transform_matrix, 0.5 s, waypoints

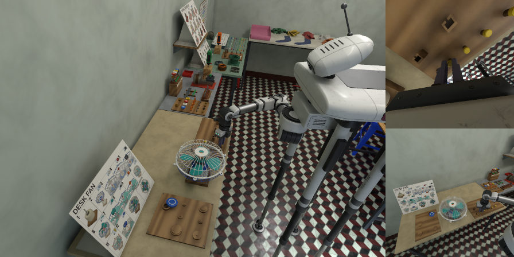R 527 -216 33, 1 0 -100, -67 -74 0, 12. Base. Camera 732 970 1044, -1 -79 -61, -100 -2 5
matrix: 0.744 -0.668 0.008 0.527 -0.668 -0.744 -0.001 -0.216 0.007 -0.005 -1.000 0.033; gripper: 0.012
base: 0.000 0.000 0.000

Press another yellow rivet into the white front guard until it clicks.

matrix: 0.744 -0.668 0.009 0.528 -0.668 -0.744 -0.001 -0.215 0.007 -0.005 -1.000 0.058; gripper: 0.000
